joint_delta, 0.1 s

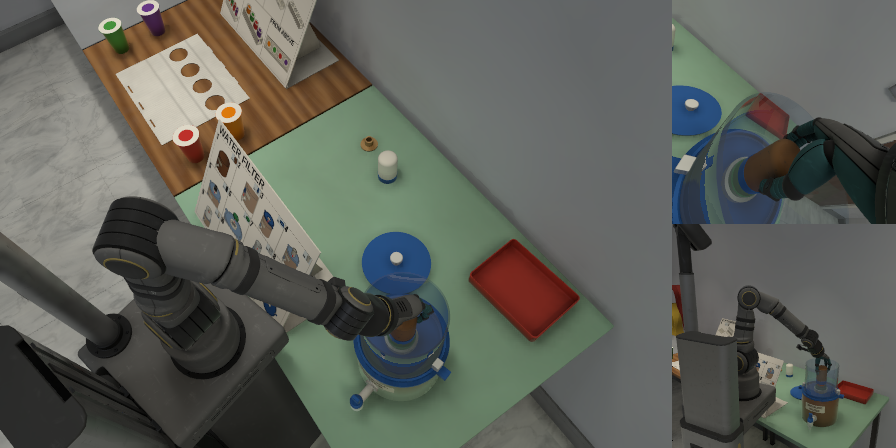R joints -91 1 -148 132 51 24 -73, 314 -276 249, 0 0 -100, 89 -45 0, 43, tips 13 11 105, 18 66 105, 4 66 105. Torso joints 591. Base. Camera 26 -453 1199, 33 37 -87, 65 -75 -7

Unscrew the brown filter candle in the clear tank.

R652396618407419659302485t500520497i499487498m500492498 B500500500
